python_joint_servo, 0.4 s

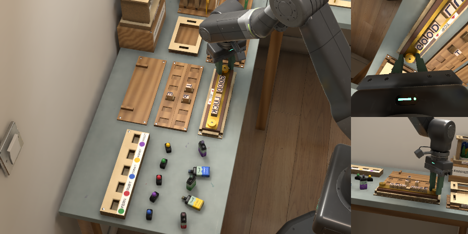R joints 24 54 76 0 50 -162, 549 -285 40, 0 0 -100, 66 75 0, 31. Torso joints 464. Camera 250 849 1432, 22 -53 -82, -93 -36 -2
arm.servo_j([0.410, 0.939, 1.333, -0.005, 0.870, -2.825])
arm.gripper.move(0.031)
torso.move(0.464)

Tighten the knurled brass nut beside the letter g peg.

arm.servo_j([0.411, 0.939, 1.331, -0.004, 0.873, -2.824])
arm.gripper.move(0.000)
